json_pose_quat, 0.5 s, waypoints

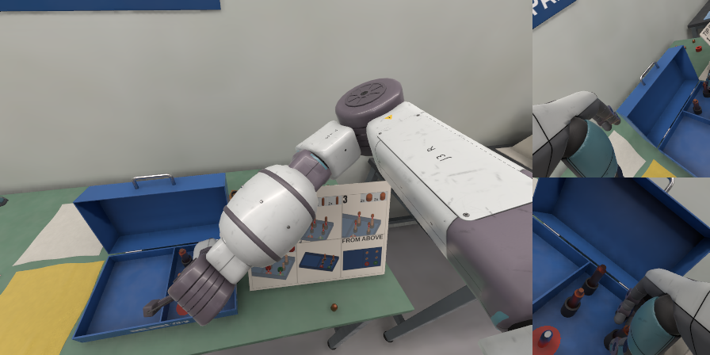R 467 89 64, 3 -4 -100, 100 6 3, 23, tips 21 36 153, 30 79 154, 6 79 154. L 487 496 357, 1 1 -100, -90 44 -1, 119, tips 22 14 152, 30 -130 154, 6 -130 154. Base. Head -10 42. Camera 198 -15 649, 73 -13 -67, -17 -98 0
{"right": {"position": [0.467, 0.089, 0.064], "rotation": [0.025, 0.684, 0.729, -0.002], "gripper": 0.023, "thumb": [0.021, 0.036, 0.153], "index": [0.030, 0.079, 0.154], "middle": [0.006, 0.079, 0.154]}, "left": {"position": [0.487, 0.496, 0.357], "rotation": [0.008, -0.528, 0.849, -0.001], "gripper": 0.119, "thumb": [0.022, 0.014, 0.152], "index": [0.030, -0.130, 0.154], "middle": [0.006, -0.130, 0.154]}, "base": [0.000, 0.000, 0.000], "head": [-0.174, 0.732]}

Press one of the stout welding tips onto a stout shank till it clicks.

{"right": {"position": [0.467, 0.089, 0.078], "gripper": 0.022, "thumb": [0.022, 0.036, 0.153]}, "head": [-0.162, 0.729]}
